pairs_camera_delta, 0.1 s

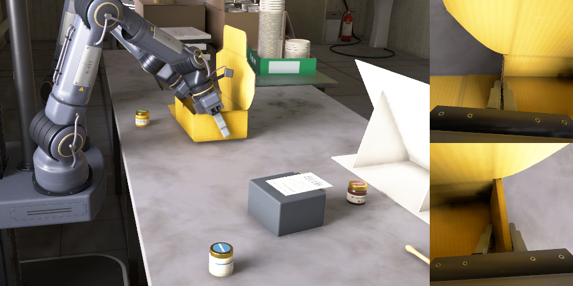R 26 -33 1542, 44 86 27, 23 18 -96, 27. L -24 -128 1751, 73 57 38, 22 33 -92, 2. Base. Camera 532, 2 -94 -35

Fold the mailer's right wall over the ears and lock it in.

R: position x=+2 y=+1 z=-3 rotation rx=-1.0 ry=+0.6 rz=-1.3 grip=-9 | L: position x=+1 y=+5 z=+3 rotation rx=+0.9 ry=-0.5 rz=+0.4 grip=-2 | base forward=+0 left=+0 turn_left=+0.0
